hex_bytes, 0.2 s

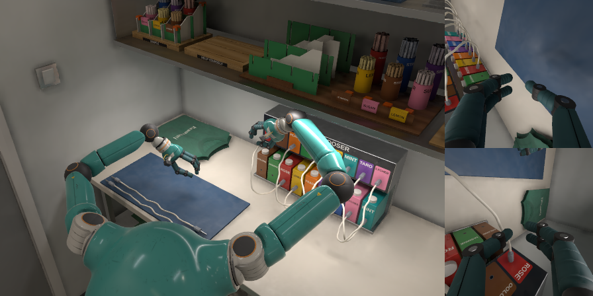R 131 817 1301, -50 67 55, -54 -73 41, 20, tips 0 -19 146, 12 18 147, -12 19 147. L -121 957 1275, 69 72 -10, -71 69 13, 21, tips 0 19 146, 12 -18 147, -12 -18 147. Base. Camera 1060, 0 55 83, 100 0 0

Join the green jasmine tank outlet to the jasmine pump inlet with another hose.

A4883E7AC8AA791928D618008008008008008008008008007F28D1704743783700D68800800800800800800800800800800800800
